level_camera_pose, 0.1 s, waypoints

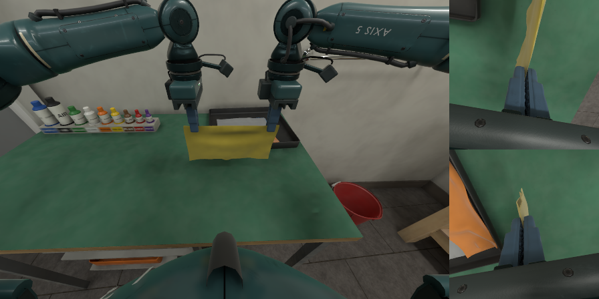R 122 214 337, 0 100 -1, 0 -1 -100, 2. L -78 214 334, 1 100 -1, 0 -1 -100, 2. Base. Head 0 41. Camera 398, 0 66 75, 100 0 0
R530554334500600499500499400002 L480553334501600499500499400002 B500500500 E500500

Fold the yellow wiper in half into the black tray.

R530554334501600499500499400000 L480553333501600499500499400000 B502461499 E504502
